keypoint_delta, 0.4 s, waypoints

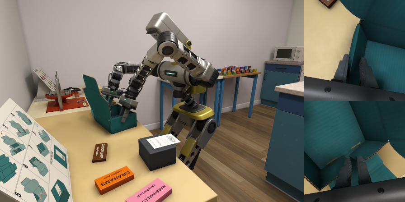R -292 354 1049, -36 92 -16, -84 -39 -37, 13. L -167 368 875, -37 89 -27, -61 -1 79, 23. Base. Camera 432, 0 29 96, 100 2 0

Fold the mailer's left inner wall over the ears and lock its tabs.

R497512500508503503500501500 L498549495507503498502502505
